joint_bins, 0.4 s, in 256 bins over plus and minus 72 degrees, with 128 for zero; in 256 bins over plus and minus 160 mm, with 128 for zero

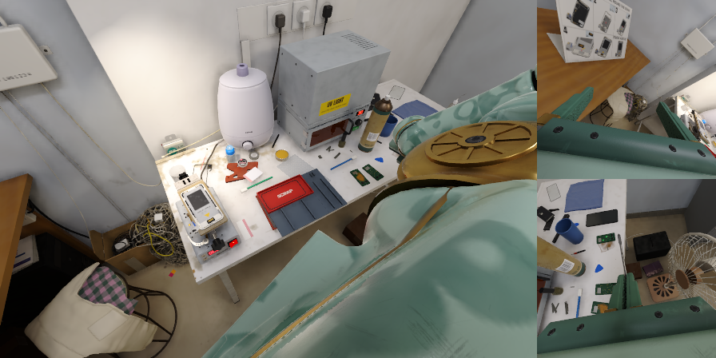R joints 58 111 -109 111 49 -64 -28, 126 -700 151, -8 -63 -77, -99 10 1, 3. L joints -7 116 -82 135 -59 -86 28, 239 457 247, 91 -6 -41, 10 -93 36, 110. Torso joints 375. Base. Head -46 51. Camera 106 -55 655, 43 -45 -78, -72 -69 0

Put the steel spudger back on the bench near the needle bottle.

128 125 128 101 148 139 116 0 128 128 128 128 128 128 128 255 128 128 128 128 128 128
